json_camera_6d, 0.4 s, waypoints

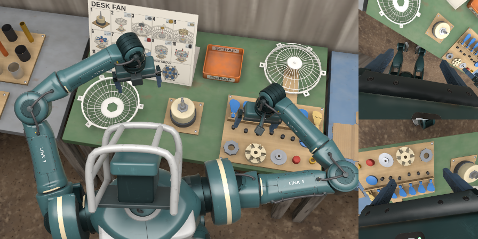R 251 21 1519, -11 44 89, -99 -12 -7, 110. L -123 -104 1395, 4 43 90, 99 -15 3, 110. Base. Camera 1574, -4 -43 -90
{"right": {"position": [0.251, 0.021, 1.519], "rotation": [-0.077, 0.889, -0.451, -0.991, -0.119, -0.066], "gripper": 0.110}, "left": {"position": [-0.123, -0.104, 1.395], "rotation": [-0.151, -0.890, 0.430, 0.988, -0.152, 0.032], "gripper": 0.110}, "base": [0.000, 0.000, 0.000]}

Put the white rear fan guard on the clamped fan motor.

{"right": {"position": [0.188, 0.055, 1.571], "rotation": [0.201, 0.883, -0.424, -0.979, 0.197, -0.054], "gripper": 0.110}, "left": {"position": [-0.123, -0.104, 1.396], "rotation": [-0.151, -0.890, 0.431, 0.988, -0.152, 0.032], "gripper": 0.110}, "base": [0.000, 0.000, 0.000]}
